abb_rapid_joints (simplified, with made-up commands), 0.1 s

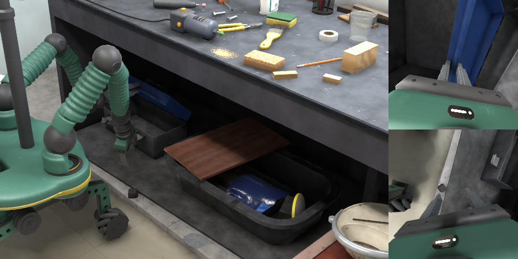R joints 28 30 38 142 -148 4 25, 401 -93 250, 28 27 -92, 77 52 38, 69. L joints 19 63 15 109 -12 -78 -101, 699 238 329, 100 1 -1, -1 0 -100, 20. Torso joints 13. Base. Camera -702 -1706 1508, 58 64 -51, 74 -67 0
T_ROB_R: MoveAbsJ [28.4,29.6,37.5,141.8,-147.8,4.4,25.4], v10, fine, tool0;
T_ROB_R: g_MoveTo 69.2;
T_ROB_L: MoveAbsJ [19.2,62.8,14.8,108.5,-11.9,-77.6,-100.9], v10, fine, tool0;
T_ROB_L: g_MoveTo 20.4;
Set_torso [13.5];
Set_base [0.0,0.0,0.0];

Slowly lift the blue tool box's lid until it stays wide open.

T_ROB_L: MoveAbsJ [18.8,61.4,15.0,105.9,-11.2,-73.9,-100.3], v150, fine, tool0;
T_ROB_L: g_MoveTo 18.6;
